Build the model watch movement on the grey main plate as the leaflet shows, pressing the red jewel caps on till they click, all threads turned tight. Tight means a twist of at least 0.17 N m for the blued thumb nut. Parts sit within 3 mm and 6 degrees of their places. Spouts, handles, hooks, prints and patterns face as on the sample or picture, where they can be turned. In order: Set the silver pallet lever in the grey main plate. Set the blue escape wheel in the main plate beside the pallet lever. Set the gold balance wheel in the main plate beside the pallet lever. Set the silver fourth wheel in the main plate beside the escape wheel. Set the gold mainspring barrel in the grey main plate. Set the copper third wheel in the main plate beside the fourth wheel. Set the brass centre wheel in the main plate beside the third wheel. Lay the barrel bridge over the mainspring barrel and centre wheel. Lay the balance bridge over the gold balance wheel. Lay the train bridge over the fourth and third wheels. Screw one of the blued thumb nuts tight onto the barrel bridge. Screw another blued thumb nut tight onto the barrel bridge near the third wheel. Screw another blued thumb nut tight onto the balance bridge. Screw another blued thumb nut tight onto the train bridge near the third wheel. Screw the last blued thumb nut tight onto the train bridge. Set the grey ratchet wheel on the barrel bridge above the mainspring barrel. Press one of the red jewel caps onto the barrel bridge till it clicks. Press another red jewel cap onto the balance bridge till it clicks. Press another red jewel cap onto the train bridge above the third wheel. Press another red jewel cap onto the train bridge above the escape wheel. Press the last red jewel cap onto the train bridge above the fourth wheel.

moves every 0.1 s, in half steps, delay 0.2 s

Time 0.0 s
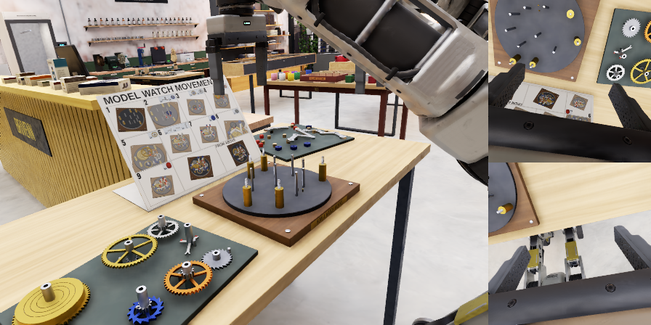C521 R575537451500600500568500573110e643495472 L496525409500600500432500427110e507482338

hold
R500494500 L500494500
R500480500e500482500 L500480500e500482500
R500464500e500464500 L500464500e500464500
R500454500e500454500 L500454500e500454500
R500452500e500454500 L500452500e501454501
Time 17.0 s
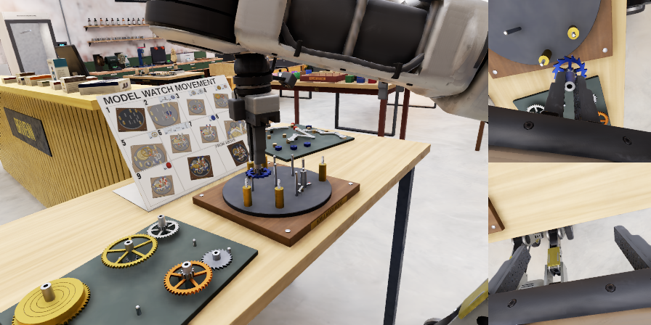C521 R594544465500600500569500573110e666498473 L505558398500600500540500409013e492492328

L566498588501484499500e526488597
L564500586501484499500
L561504581500484500500
L557508571501484501500
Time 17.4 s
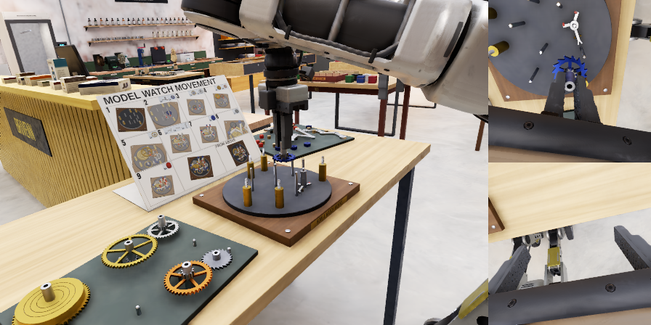C521 R595544465500600500569500573110e666498473 L520558417500600499551499414013e498490350

L541516553501488501500
L525524532
L510520515501498499500
hold
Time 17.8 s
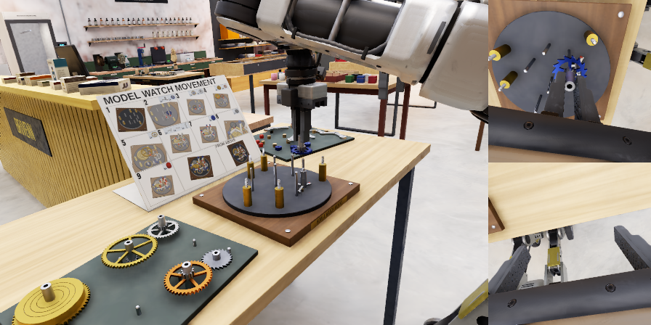C521 R595544465500600500568500573110e666498473 L529561429500600499558500419013e504492363

hold
hold
L499506499
L499514499
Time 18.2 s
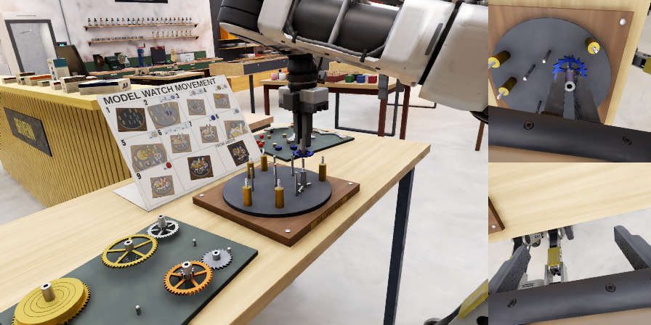C521 R594544465500600500568500573110e666498473 L529562430500600500559500419013e504492364

L499516499
L500514500
hold
hold
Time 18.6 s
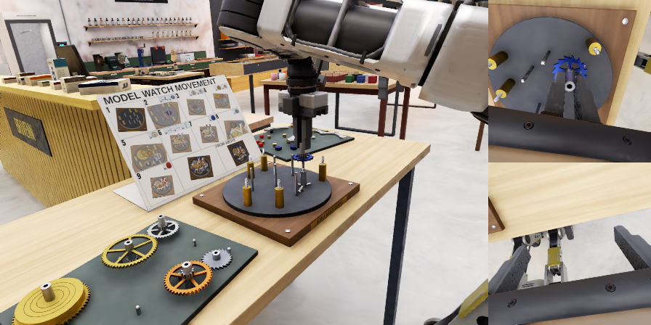C521 R594544465500600500569500573110e666498473 L529565430500600500559500419013e504494364

hold
L500520500
L500542500
L500554500
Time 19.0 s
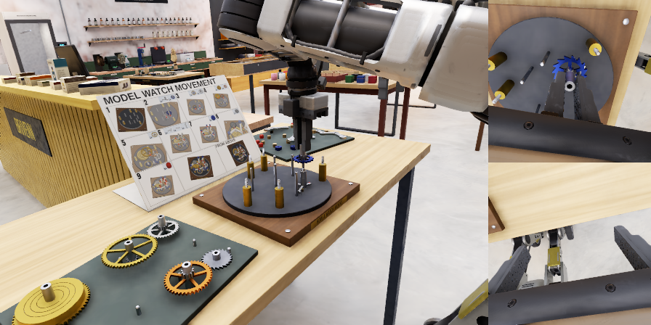C521 R595544465500600500569500573110e666498473 L529567430500600500559500419013e503495364

L500552500
L499540499
L499526499500500500510e502506504
L499512499
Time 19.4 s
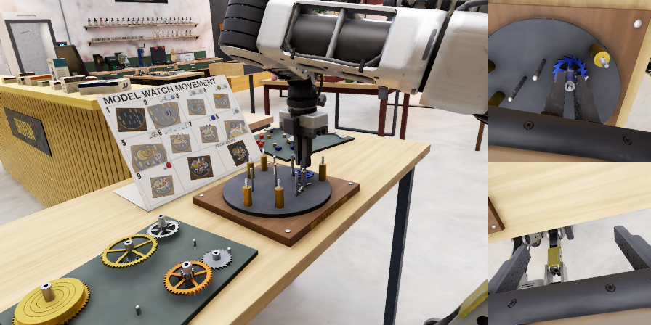C521 R595544465500600500569500573110e666498473 L529578430500600500559500419013e503500366

hold
hold
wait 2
L500476500
L499450499500500500507
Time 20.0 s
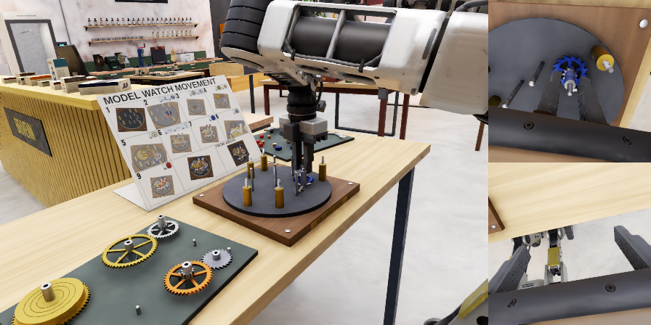C521 R595544465500600500569500573110e666498473 L529579429500600500559500419023e503500366

L491430489
L481426474
L462450447
L446482423
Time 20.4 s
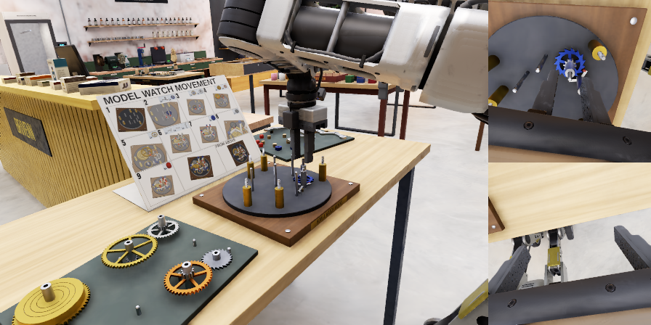C521 R595544465500600500569500573110e666498473 L528568428500600500559500419030e502493361

L439500414
L437502415e471494406
L437500415499498501500
L437500415
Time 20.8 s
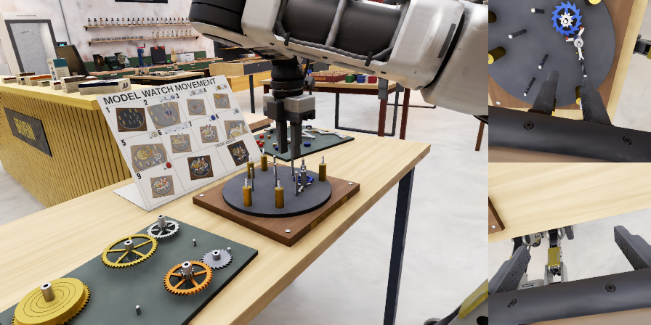C521 R594544465500600500568500573110e666498473 L514563409501600500559500419030e494492342

L439500414
L437500415
L437500415
L439500414
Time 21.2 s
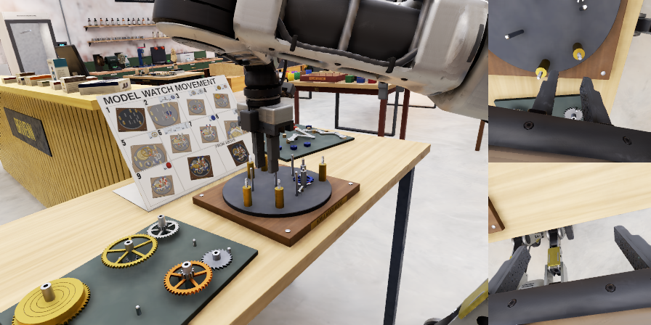C521 R594544465500600500569500573110e666498473 L501563391500600500559500420030e492494321

L437500415e514518413
L437500415e519516416
L437500415
L437500415
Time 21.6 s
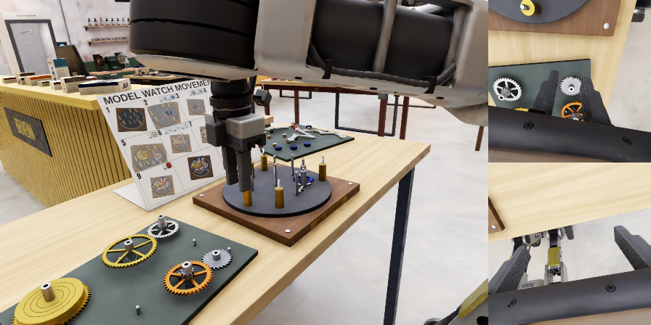C521 R594544465500600500569500573110e666498473 L489563375500600500559500420030e494499301

L437500415
L437500415
L437500415
L437500415
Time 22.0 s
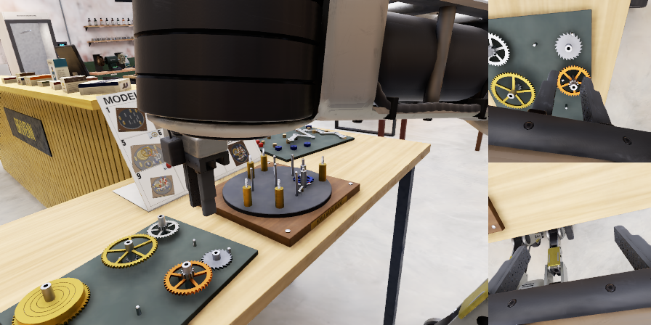C521 R595544465500600500569500573110e666498473 L474563354500600500559500420030e500505286

L437500415
L437500415
L439502414
L439508417
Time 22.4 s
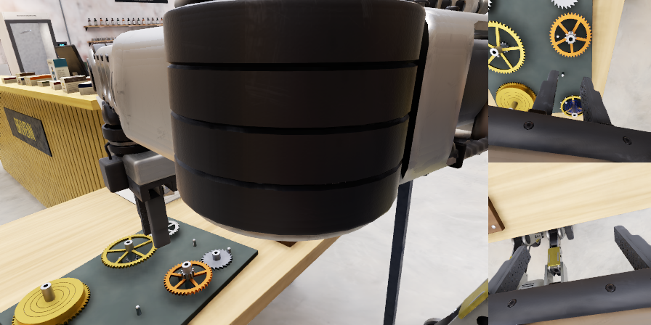C521 R595544465500600500569500573110e666498473 L460563335500600500560500420030e505510279

L444528425499498501500
L453548436
L471554461
L487548485
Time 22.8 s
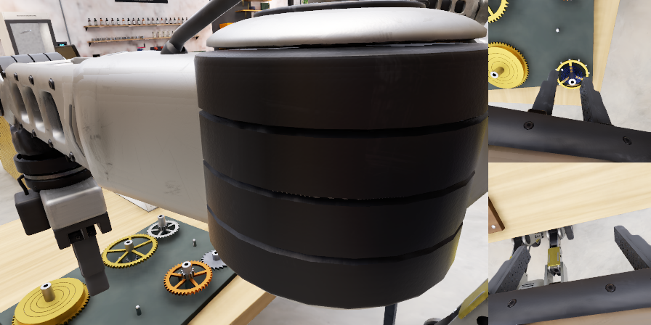C521 R595544465500600500569500573110e666498473 L449567320500600500560500420030e506512276

L497528497
L500510500
hold
hold
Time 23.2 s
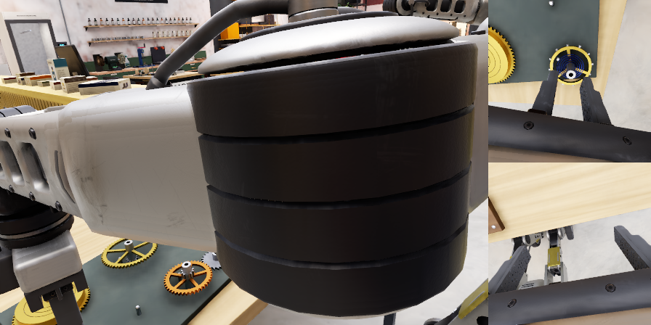C521 R595544465500600500569500573110e666498473 L446576316500600500560500420030e506513277

L500512497
L500526494
L501532496
L500530500
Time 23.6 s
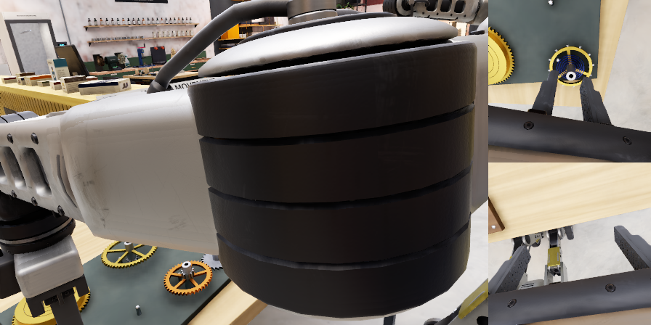C521 R595544465500600500569500573110e666498473 L446578316500600499560500420030e506513277

L500524500
L500516500
L500508500
hold
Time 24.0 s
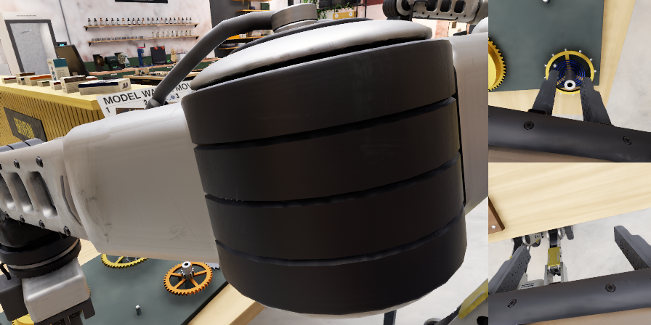C521 R594544465500600500569500573110e666498473 L446584316500600500560500420030e505513277

hold
L500500500501500499470
hold
hold
hold
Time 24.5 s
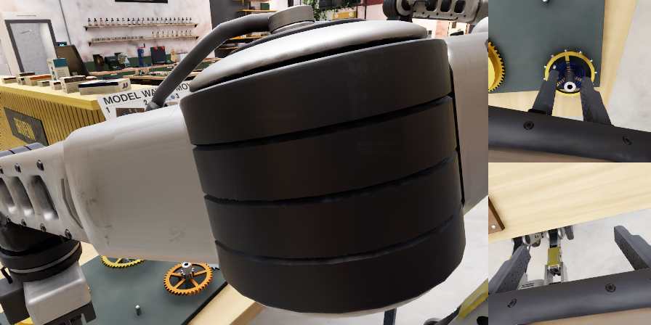C521 R595544465500600500569500573110e666498473 L446584316500600500560500420013e505513278

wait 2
L500474500
L500444500
L501416501
L507402507
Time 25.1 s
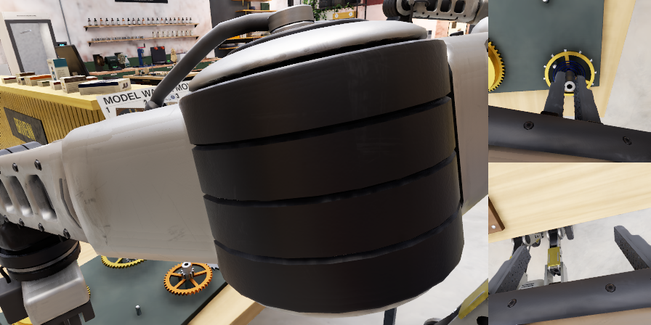C521 R594544465500600500569500573110e666498473 L446580316500600500560500420013e506513277

L525408529500502500500
L541426553
L555456572500504500500
L566484582500506500500
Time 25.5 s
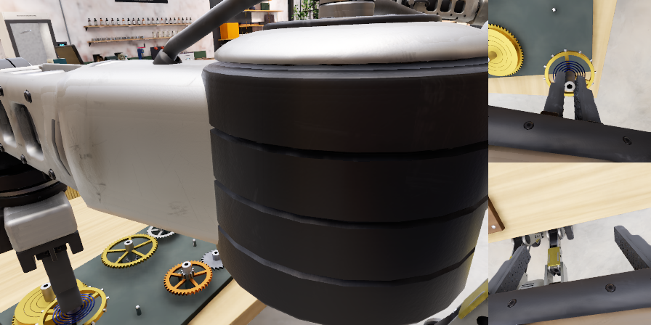C521 R594544465500600500569500573110e666498473 L450561320500600500560500420013e507512276

L570498586500506500500
L571500587501506499500
L570500589501504499500e481478529
L569500588500504500500e477472536
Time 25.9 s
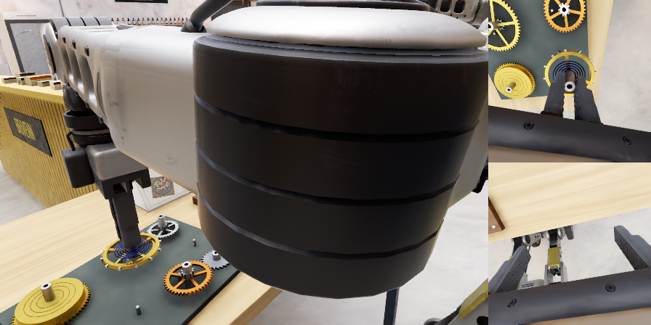C521 R594544465500600500569500573110e666498473 L464557338499600500557500418013e504510279

L569500588500506500500
L570500586501506499500
L570500586501504499500
L570500586501504499500
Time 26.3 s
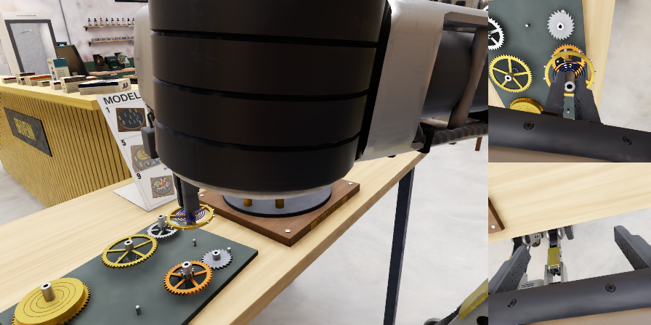C521 R595544465500600500569500573110e666498473 L479557357499600500553500415013e498504289

L569500588500506500500e474470580
L569500588500506500500e478468587
L570500586501506499500e485468591
L570500586501504499500
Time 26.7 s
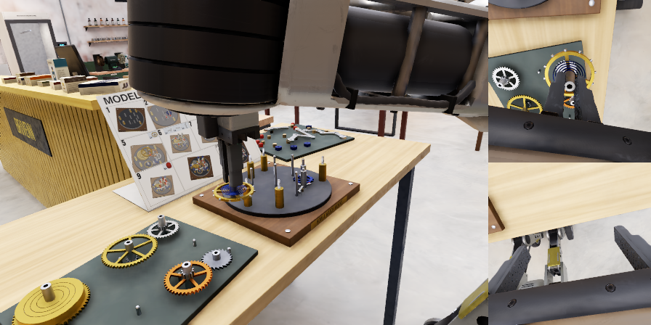C521 R594544465500600500569500573110e666498473 L494557375499600500550500413013e493498306

L567498586500504500500
L567500586500506500500
L568502585501506499500
L566506582501506499500e515492597
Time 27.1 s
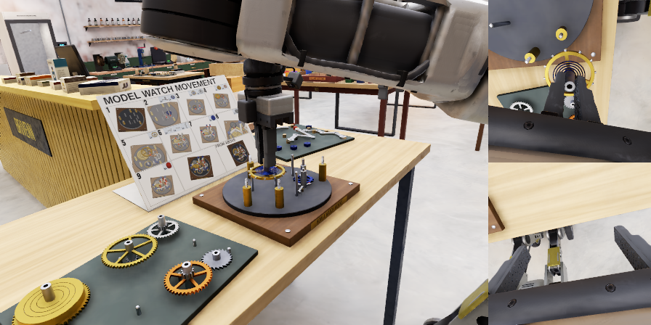C521 R594544465500600500569500573110e666498473 L509558394500600499547500412013e492494328

L550516561e516496576
L529526536
L510520515
hold
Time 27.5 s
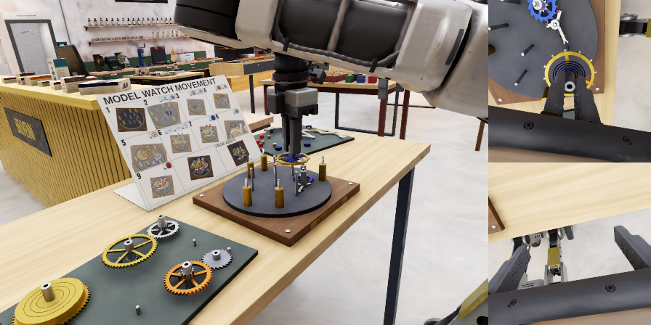C521 R595544465500600500569500573110e666498473 L522560409500600499544499410013e495493345

L500500500501502501500
hold
L500500500500500500500
hold
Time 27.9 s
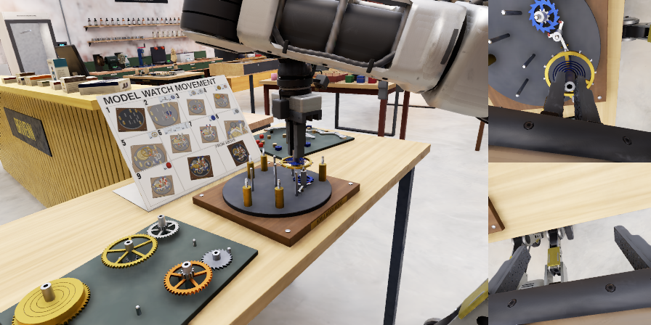C521 R595544465500600500568500573110e666498473 L523562410500600500543500410013e495494345

L500506500
L500514500
L500516500
L500514500
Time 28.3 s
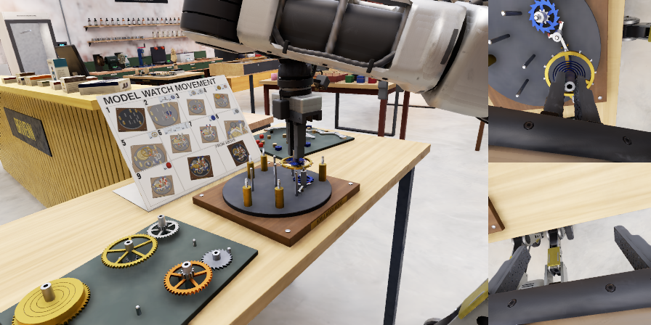C521 R595544465500600500569500573110e666498473 L523563410500600500544500410013e495494345

hold
hold
hold
L500520500
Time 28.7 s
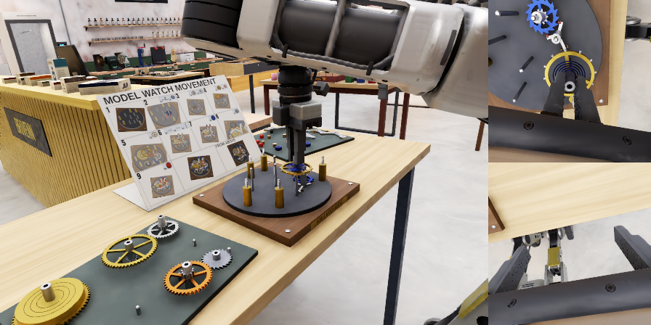C521 R594544465500600500569500573110e666498473 L523565411500600500544500410013e494495346

L500542500
L500554500
L500552500
L500540500
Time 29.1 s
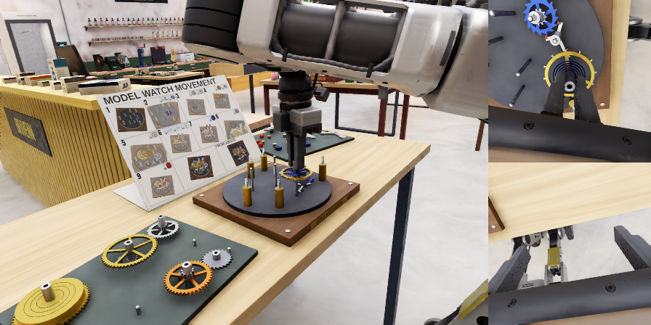C521 R594544465500600500569500573110e666498473 L522571410500600500544500410013e494499347

L500526500500500500510
L500510500500500500509
L500502500
hold
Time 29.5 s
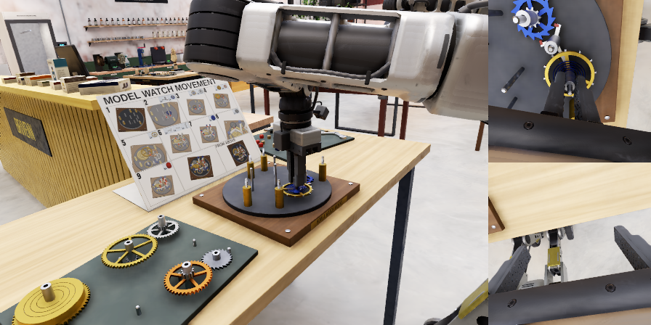C521 R594544465500600500569500573110e666498473 L522579411500600500544500410023e494502348

hold
hold
L500476500
L497448500500500500508
L483428495e501460476
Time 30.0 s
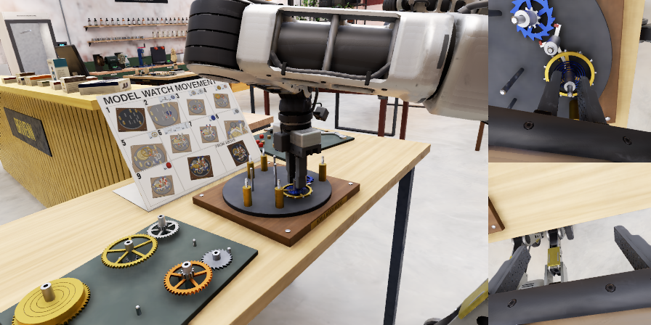C521 R594544465500600500569500573110e666498473 L522577410500600500544500410022e494502348

L464426485
L434450479500498500500
L409482471500496500500
L397500466500496500500
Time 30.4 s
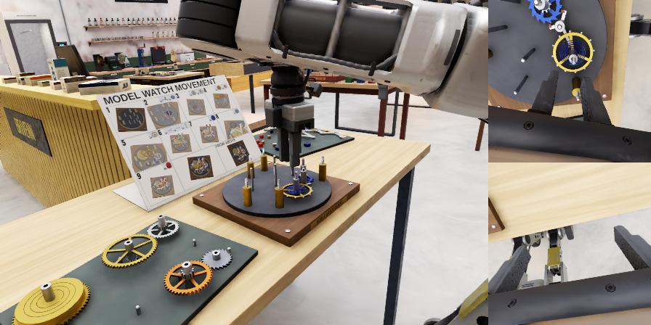C521 R595544465500600500569500573110e666498473 L512563407500600500545500410030e493495340

L396502464500496500500
L396502464500496500500
L395500466499496501500e496506466
L396500467499496501500e498504476
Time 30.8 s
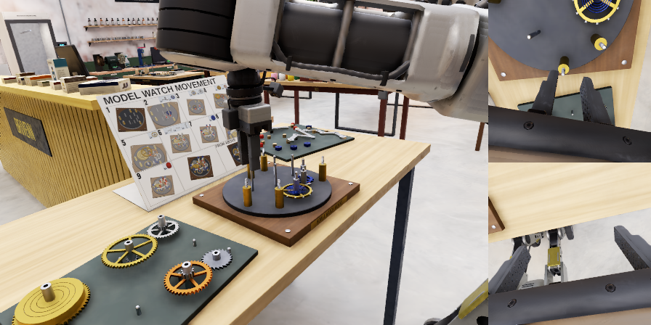C521 R595544465500600500569500573110e666498473 L492563400500600501547500412030e491499329

L397500466500494500500e498508482
L397504466500494500500
L399506467
L407526470500496503500
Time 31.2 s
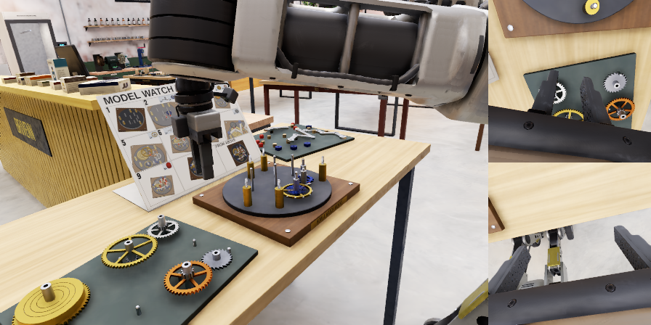C521 R595544465500600500569500573110e666499473 L469564393501600500550500414030e490500324

L420546474500494503500
L450556483
L479550493500498500500
L494528500
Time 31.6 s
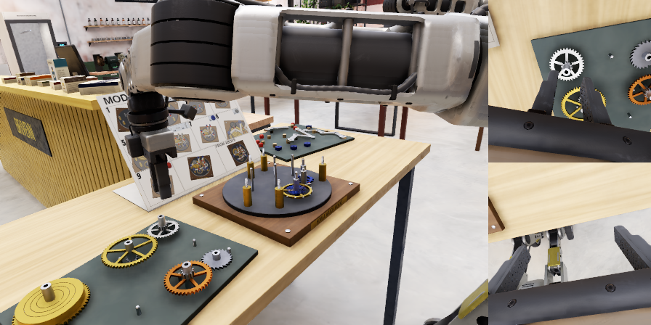C521 R594544465500600500569500573110e666498473 L453572387500600500553500415030e489506326

hold
L500500500
hold
L500502500
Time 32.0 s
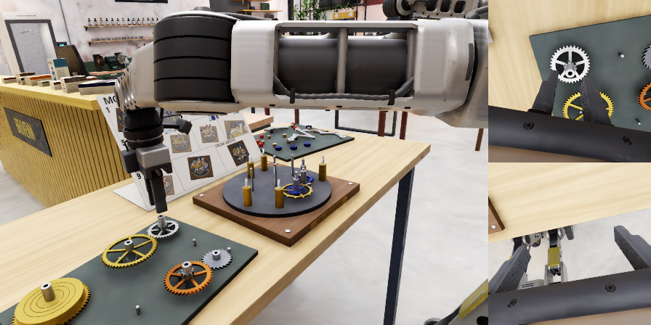C521 R595544465500600500569500573110e666498473 L452576387500600500553500415030e489508327

L501514501
L501526501
L500532500
L500530500
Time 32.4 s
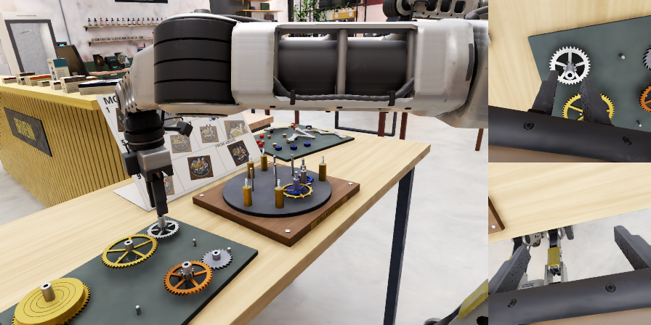C521 R595544465500600500569500573110e666498473 L452578387500600500553500415030e489509327

L500522500
L500516500
hold
hold
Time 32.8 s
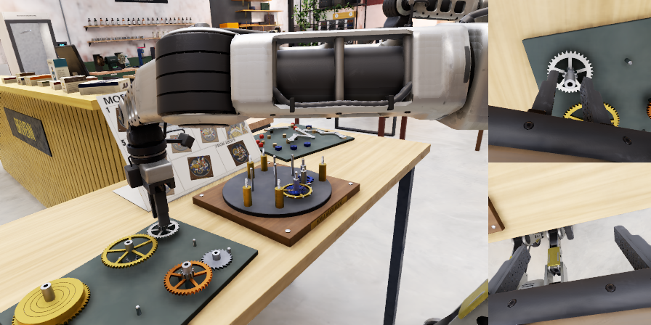C521 R594544465500600500569500573110e666498473 L452584387500600500553500415030e489511328

L500500500500500500470
hold
hold
hold
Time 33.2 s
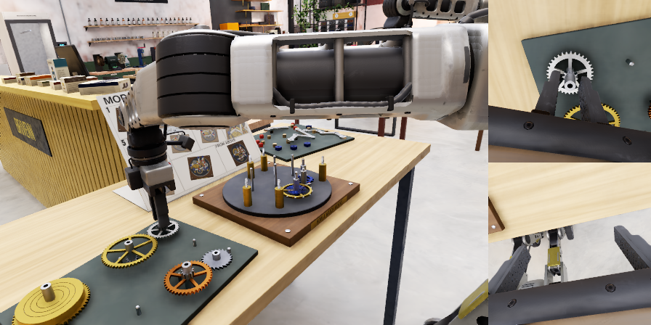C521 R595544465500600500569500573110e666498473 L452584387500600500553500415013e489511328

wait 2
L501478499
L503452500
L501422501e503464491
L504408504e504456496
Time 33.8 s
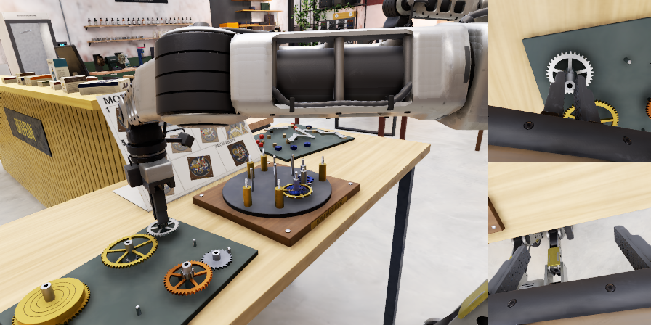C521 R594544465500600500569500573110e666498473 L452577387500600500553500415013e489509327

L522408515e506456500
L543422530
L562448545
L576476556500498500500
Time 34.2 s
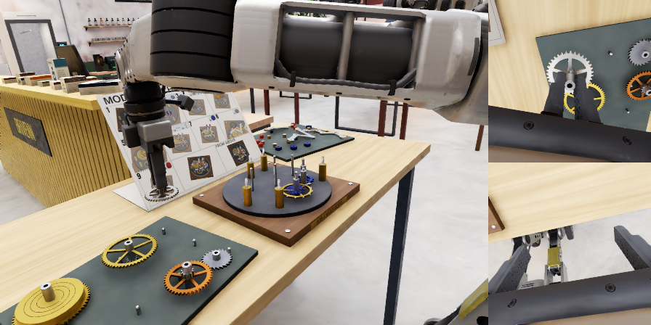C521 R595544465500600500569500573110e666498473 L457560391500600500553500415013e490500326

L583494560
L585498559
L585500559
L583500560500498500500e511486549
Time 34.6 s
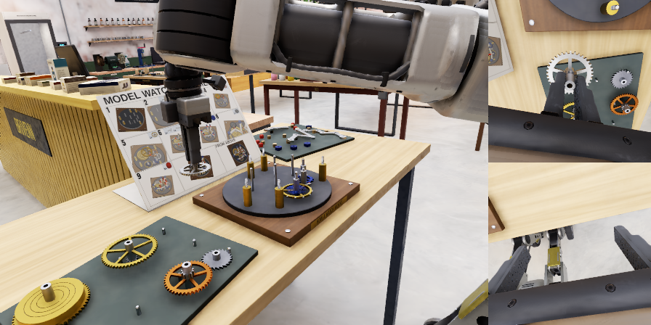C521 R594544465500600500569500573110e666498473 L474557403500600500554500416013e491498333

L583500560e514484555
L583500560e517488555
L583500560501498499500
L583498560
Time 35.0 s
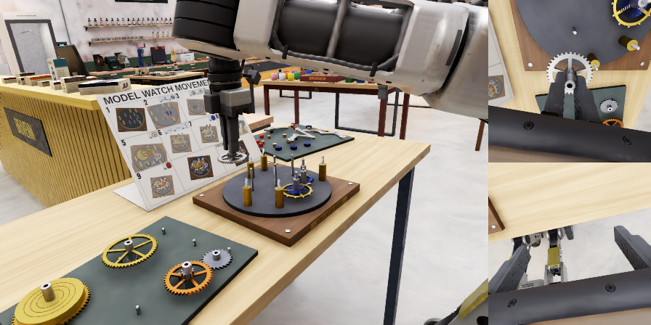C521 R595544465500600500569500573110e666498473 L493557416500600500555500416013e494495344

L585498559
L583500557
L581504558500498500500
L576510556
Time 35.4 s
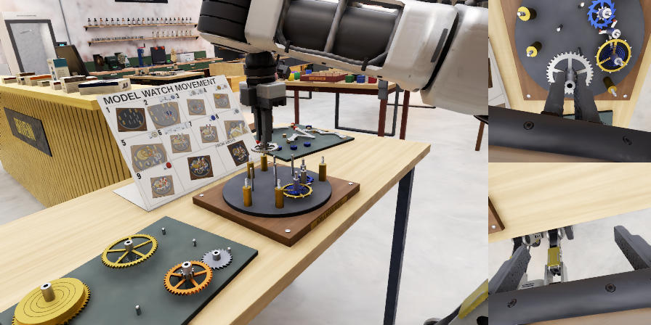C521 R595544465500600500569500573110e666498473 L511557429500600500556500417013e500494358

L558518541
L533524523
L513518510
hold
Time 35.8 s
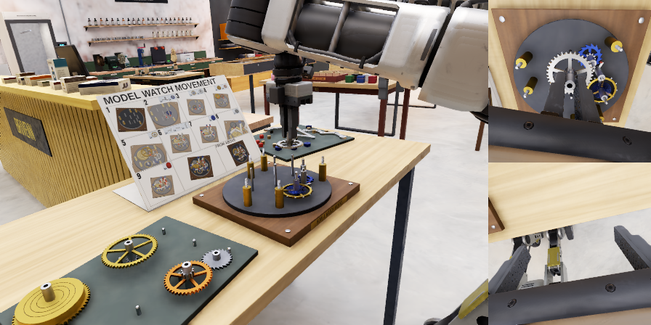C521 R595544465500600500569500573110e666498473 L524561438500600500556500417013e506496368

hold
hold
L500506500
L499514501
L500518500
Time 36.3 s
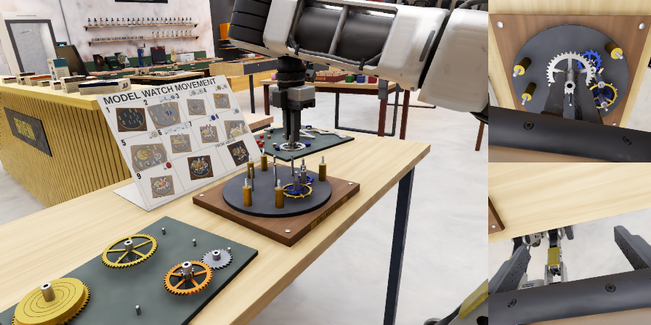C521 R595544465500600500569500573110e666498473 L524563438500600500556500417013e506497369

L500514500
L500508500
hold
hold
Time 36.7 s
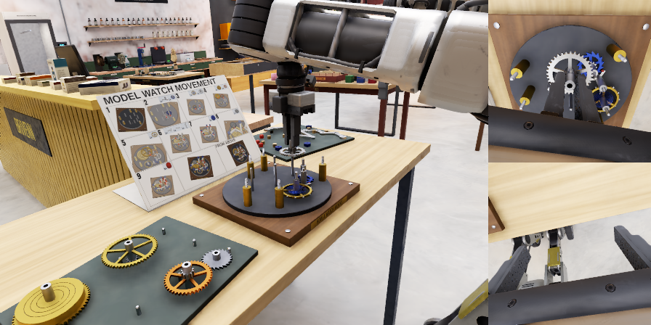C521 R594544465500600500569500573110e666498473 L524565438500600500556500417013e506499369

hold
L500520500e502504504
L500540500e502512507
L500552500
L500552500
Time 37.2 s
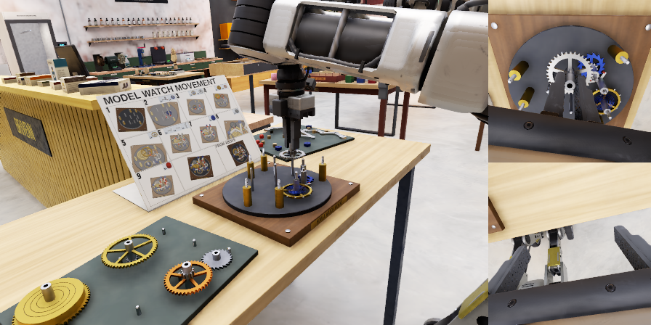C521 R595544465500600500569500573110e666498473 L524570438500600500556500417013e506500370

L500542500
L500526500500500500510
L500510500500500500509
L500502500
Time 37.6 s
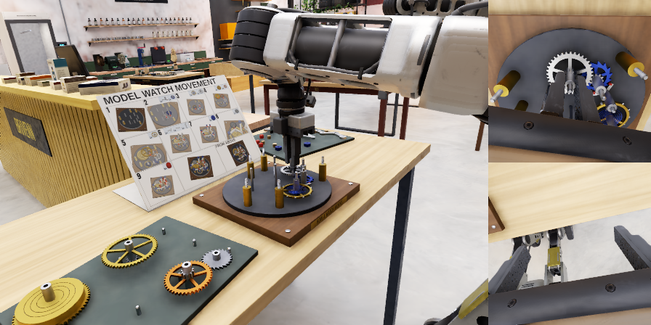C521 R594544465500600500569500573110e666498473 L524579438500600500556500417021e506505371

hold
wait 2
L500476500
L499448499500500500508
L490430490
